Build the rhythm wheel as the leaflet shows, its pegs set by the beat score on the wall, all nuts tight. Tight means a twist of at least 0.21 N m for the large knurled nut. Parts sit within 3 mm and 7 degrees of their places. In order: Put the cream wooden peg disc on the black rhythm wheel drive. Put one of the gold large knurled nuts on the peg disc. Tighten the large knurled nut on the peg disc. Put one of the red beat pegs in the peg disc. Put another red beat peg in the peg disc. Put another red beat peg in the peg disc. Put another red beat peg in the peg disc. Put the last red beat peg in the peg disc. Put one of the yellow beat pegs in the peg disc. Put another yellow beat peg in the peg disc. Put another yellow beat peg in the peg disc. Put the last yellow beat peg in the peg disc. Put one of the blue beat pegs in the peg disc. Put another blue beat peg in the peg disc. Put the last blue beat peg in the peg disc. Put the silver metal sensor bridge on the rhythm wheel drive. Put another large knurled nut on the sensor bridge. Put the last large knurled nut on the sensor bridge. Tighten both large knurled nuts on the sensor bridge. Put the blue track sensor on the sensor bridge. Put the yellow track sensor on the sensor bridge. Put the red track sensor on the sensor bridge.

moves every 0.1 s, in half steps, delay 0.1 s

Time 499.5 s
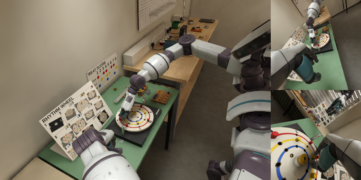C536 R473712463465594504462489408013t521533653i523581655m508553590e588626544 L464680371500600500494500400042t522473653i534411654m509411654e525627255

R500488500t500501501m500500502
R500478500t500503500e500486500
R502464504e506476504
R508448509500502500500e515466509
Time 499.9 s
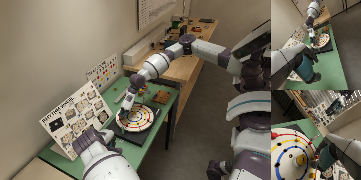C536 R473710463465594504462489408013t522533654i523581655m509554593e588625544 L464680371500600500494500400042t522473653i534411654m509411654e525627255

R520442522500508500500e535456520
R536440539500514500500e550446526
R552448554500520500500e568442532
R562456567500526500500e582442534
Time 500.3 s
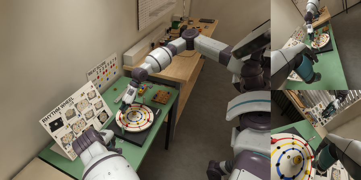C536 R477699467465594505457489410012t522535653i523581655m508554593e594616547 L464681371500600500494500400042t522473653i534411654m509411654e525627255

R569470575500530500500e590454533
R573480578500530500500e597472532
R573486579500530500500e606488533
R576498580499530498500e603508527
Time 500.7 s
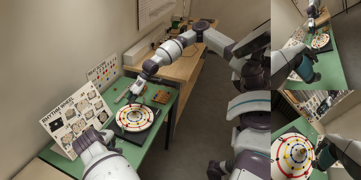C536 R491692482466593512441489420012t522535653i523581655m508554593e613606554 L464680371499600500494500400042t522473653i534411654m509411654e525626255

R572500580500530500500e606516524
R572506580502530499500e605522520 Le500496500
R575522579501530497500e602530515
R573526578499530498500e601536511 Le500506500
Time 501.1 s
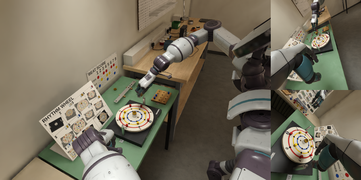C536 R506692498469593518425488434012t522535653i523581655m508554593e635609560 L464680371500600500494500400042t522473653i534411654m509411654e525626255

R566524576501530502500e598532506
R570548572502530499500e588542501 L502506499499500498500
R562548567502530499500e575536498
R557566561499530498500e559536496
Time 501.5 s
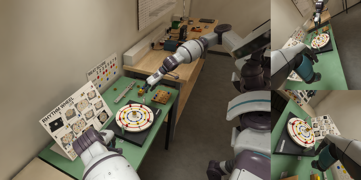C536 R521698514474593524413488452012t522535653i523581655m508554593e655617561 L464680371500600500494500400042t522473653i534411654m509411654e525626255

R543576549500526500500e542536497
R528578536501520502500e521532498
R517574519502512499500
R508564508502506499500
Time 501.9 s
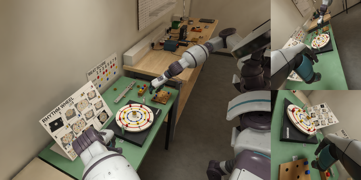C536 R531713525479594528406488468012t522535653i523581655m508554593e664624560 L464680371500600500494500400042t522473653i534411654m509411654e525626255

R501546502
R500530500
R500516500
hold
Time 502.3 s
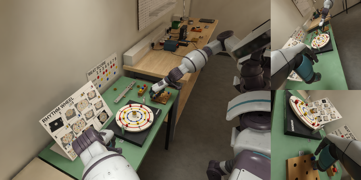C536 R532723526480594529405489471012t522535653i523581655m508554593e663628560 L464680371500600500494500400042t522473653i534411654m509411654e525627255

hold
hold
Rt500501500
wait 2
Rt500502500i500496500
Rt500504500i500495500
Rt500504500i500495500
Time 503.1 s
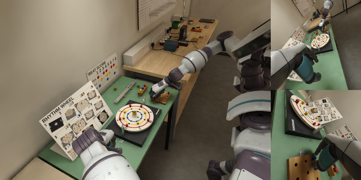C536 R532724526480594529405489471011t521536653i523580655m508554593e663629560 L464680371500600500494500400042t522473653i534411654m509411654e525627255

Rt501504500i501494500
Rt501504500i501495500
Rt501504500i501494500
Rt500499500i500498500
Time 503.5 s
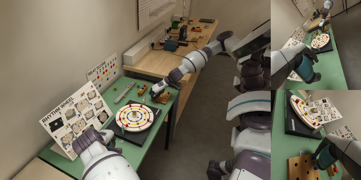C536 R532724526480594529405489471003t521540653i524573655m508554593e663629560 L464680371500600500494500400042t522473653i534411654m509411654e525627255

Rt500503499i500496498m500500499
Rt501506498i501493497m500500497
Rt501510497i501491497m500499496
R500498500m500500496
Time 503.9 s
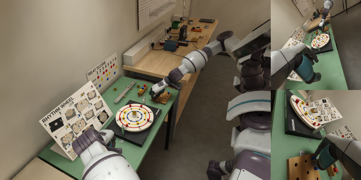C536 R532724526480594529405489471002t521540653i524571655m508554592e663629560 L464680371500600500494500400042t522473653i534411654m509411654e525627255

R500492500m500500496
R500482500t501508498m500500496
R500470500m500500496
R498454494m500500496
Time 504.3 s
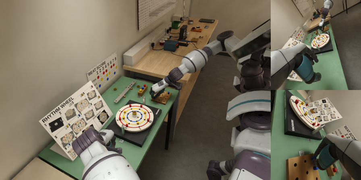C536 R532722526480594529405489471000t521542653i524571655m508554586e663628560 L464680371500600500494500400042t522473653i534411654m509411654e525627255

R494440487
R488430472m500500496e492474501
R481426456e477472503
R470430436e454474505
